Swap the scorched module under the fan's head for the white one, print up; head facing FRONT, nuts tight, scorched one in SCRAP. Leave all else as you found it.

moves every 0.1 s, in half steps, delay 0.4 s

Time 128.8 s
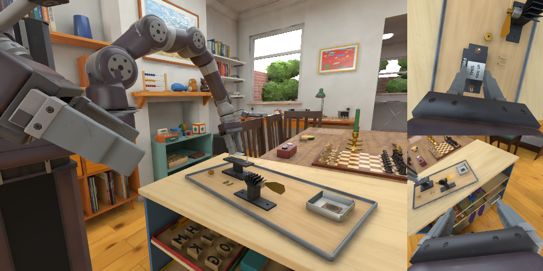C510 R479512306573562530535503407094e408414299 L532554450521594472421500439039e488448433

L498512499
L498508499
L494502500
L492500500
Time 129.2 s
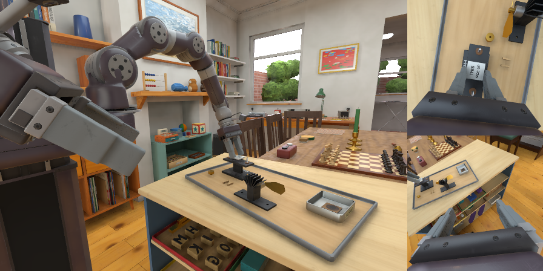C510 R479512306573562530535503407094e408414299 L533558450527592471420505440039e487451434

L494500500502500508500
L498502499502500514510
L499502498501500512500
hold
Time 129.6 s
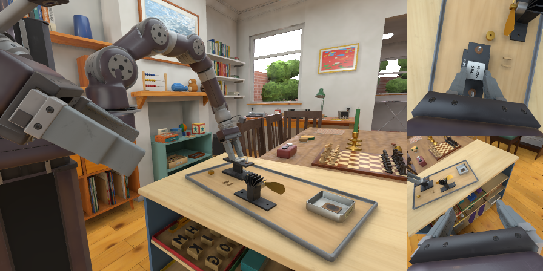C510 R479512306573562530535503407094e408414299 L532559450528592471420505440039e487453435

hold
hold
hold
L499488498
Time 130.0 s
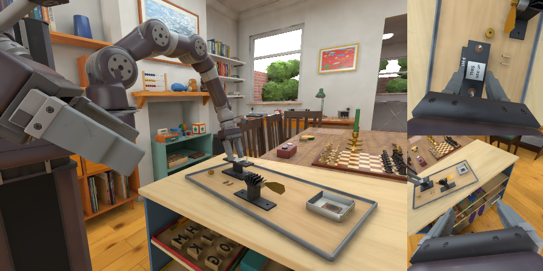C510 R479512306573562530535503407094e408414299 L532560450521594472420500440049e489453434

L499476498
L499462498
L498456494
L499464482502500501500
L501476466506500505507
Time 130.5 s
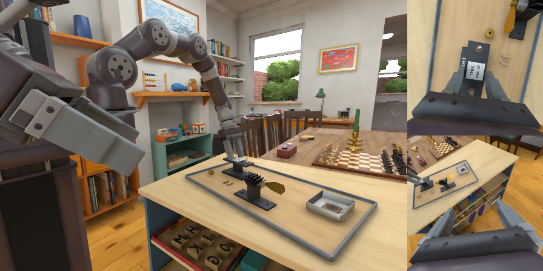C510 R479512306573562530535503407094e408414299 L532559450521594472420500440049e489452434

L504484443508500506500
L505484424511500509500
L505484411514500511500
L505488403514500511500
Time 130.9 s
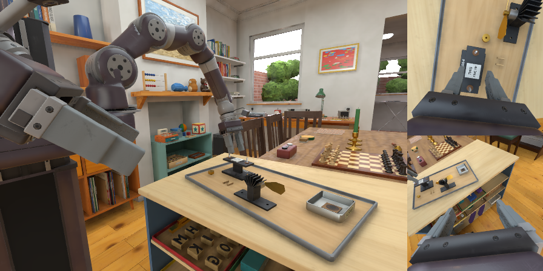C510 R478511306573562530535503407094e408414299 L532551447520594473420500440049e488446431

L505494403514500511500
L507498402514500511500
L507504402514500511500
L505510403514500511500
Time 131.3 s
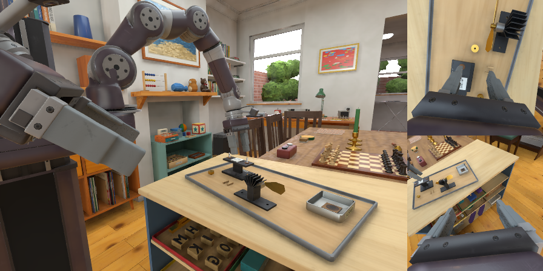C510 R479512306573562530535503407094e408414299 L534549431514597482420500440056e491438420

L503512412513500509500
L503512424510498507500
L503508445506498507500
L501502466503500503500
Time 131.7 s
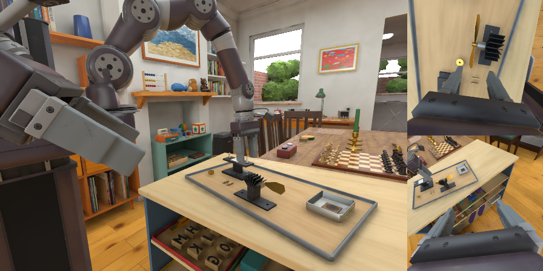C510 R479512306573562530535503407094e408414300 L536549409506600493420500440056e496433404

L498500486
L497498497500500500500
hold
hold
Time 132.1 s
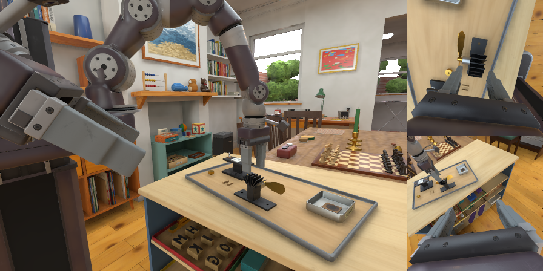C510 R479512306573562530535503407094e408414300 L537552395500600500420500439056e501435391

hold
L500510500
L500522500
L499532502
L498536501500498500500
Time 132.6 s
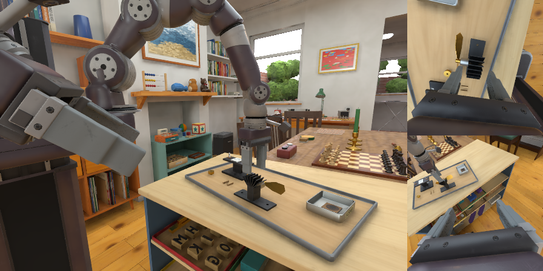C510 R479512306573562530535503407094e408414300 L537552394500600500420500440056e501435389

L498532501
L498524499
L496514499
hold
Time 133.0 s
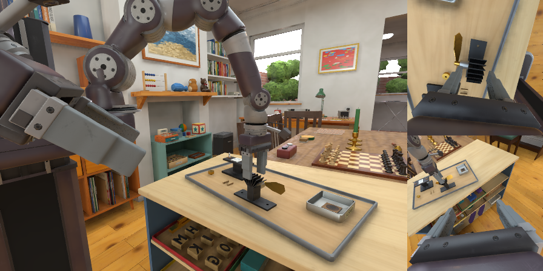C510 R479512306573562530535503407094e408414300 L537558394500600500420500439056e504439390

hold
L498498501499500498460
L498498501499500498460
L498498501500500500460
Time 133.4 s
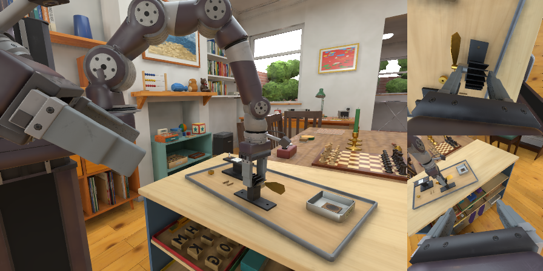C510 R479512306573562530535503407094e408414300 L537562394499600500421500439056e506443390

L498498501500500500490
L498498499500500500490
L498498499500500500490
hold
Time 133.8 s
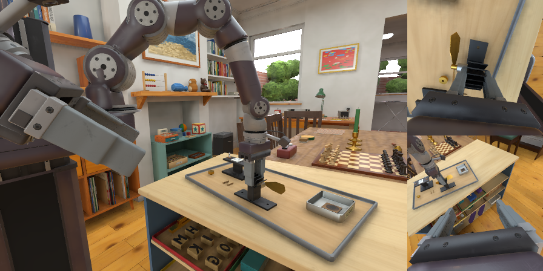C510 R479512306573562530535503407094e408414300 L537562394500600500421500439038e506443390

hold
hold
hold
L498486501
L498472501
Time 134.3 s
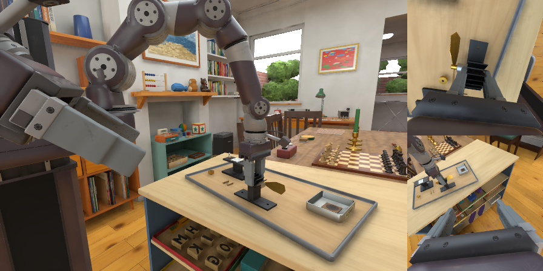C510 R479512306573562530535503407094e408414300 L537562394500600500421500439038e506443390

L497460505
L496454514
L493456533
L491462555
L489460576
L489454591
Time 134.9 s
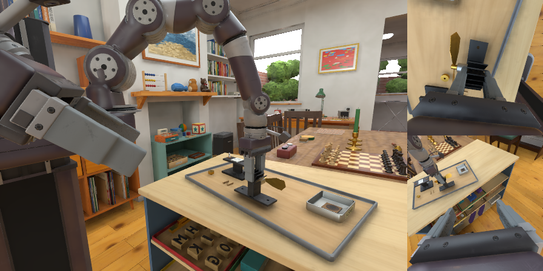C510 R479512306573562530535503407094e408414300 L537558395500600500421500439038e504440390

L484454596
L485452598
L487454598
L487454600
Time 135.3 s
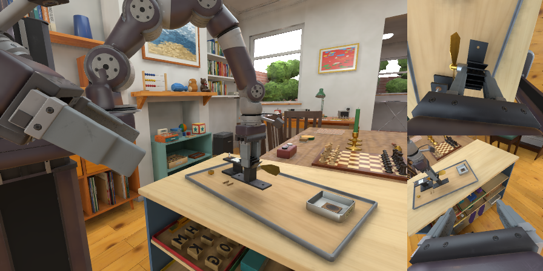C510 R479512306573562530535503407094e408414300 L536550405500600499421500439038e499434397

L487460600
L488468593
L488484574
L491498555
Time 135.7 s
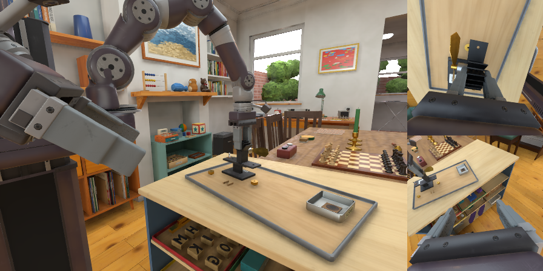C510 R479512306573562530535503407094e408414299 L533540426500600499421500439038e493429408

L493514542
L496520535
L495520520
L498516507
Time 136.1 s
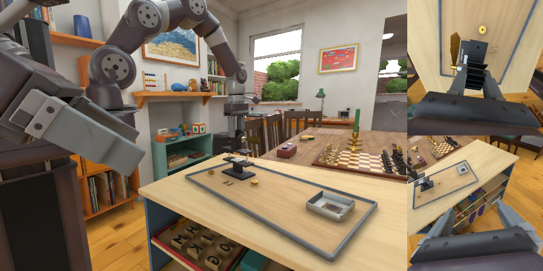C510 R479512306573562530535503407094e408414299 L531534445500600499421500439038e489429417

L498508501
hold
hold
hold
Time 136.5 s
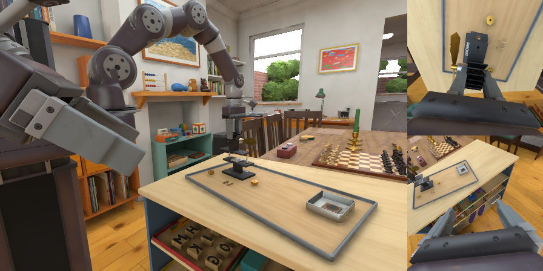C510 R479512306573562530535503407094e408414299 L530538453500600500421499439038e490433422

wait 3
L505496490
L511496480
L514498477500502500500
L513498480
L507498488
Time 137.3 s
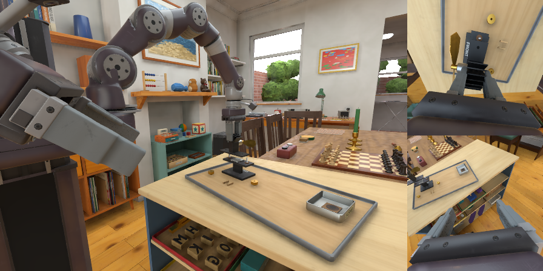C510 R479512306573562530535503407094e408414299 L530540453500600500421500439038e490434422

L501500496
L498502499
L498502499
L498502499
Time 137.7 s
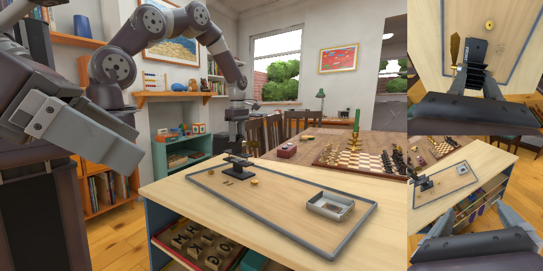C510 R479512306573562530535503407094e408414299 L533540449500600500420500440038e492435420

L498502499
hold
L498498501
hold
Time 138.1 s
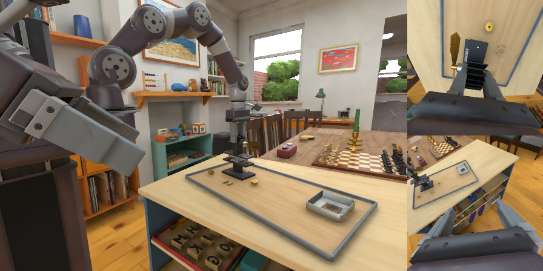C510 R479512306573562530535503407094e408414299 L533541448500600500420500440038e492435420

hold
L498502499
L498510499
L498514499
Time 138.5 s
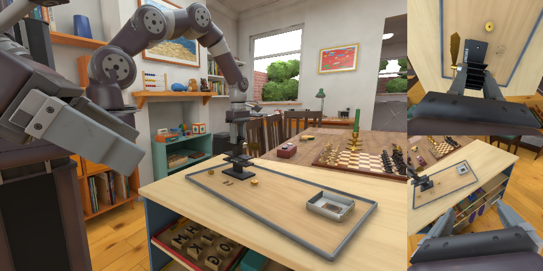C510 R479512306573562530535503407094e408414299 L533542448500600500420500440038e493436420

L498514499
L498510499
L498506501
L498502501
hold
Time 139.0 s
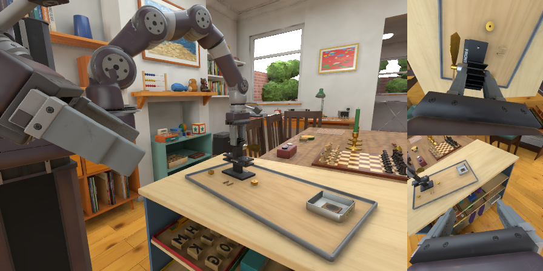C510 R479512306573562530535503407094e408414299 L533544448500600500420500440038e493437420

hold
L498504501500500500516
hold
hold
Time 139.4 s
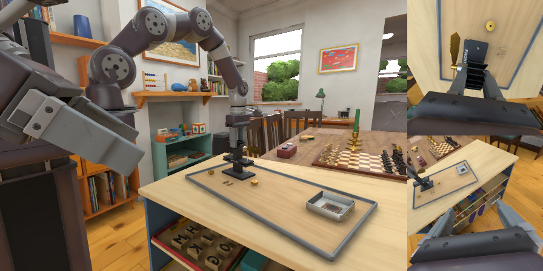C510 R478512306573562530535503407094e408414299 L533546448500600500420500440038e494438421

L498496499
hold
hold
hold
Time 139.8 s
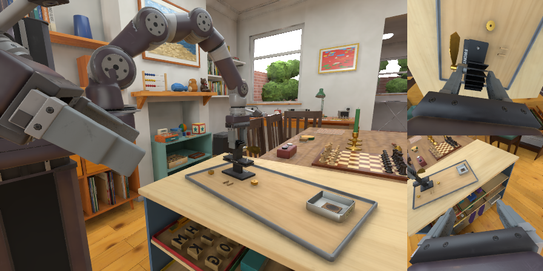C510 R479512306573562530535503407094e408414299 L533547448500600500420500440054e494439421

hold
L500484500
L498466499
L496452499
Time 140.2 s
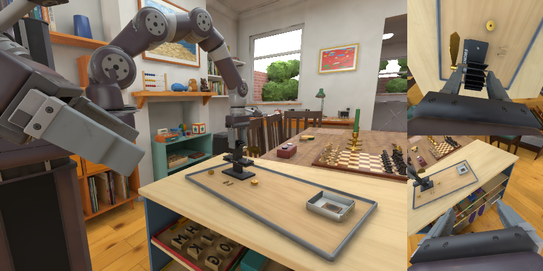C510 R479512306573562530535503407094e408414299 L533546448500600500420500440054e494439421

L491450498498500499500
L477464500493500496500
L459482502487500491488
L437494504481500485500
L420500505476500482500
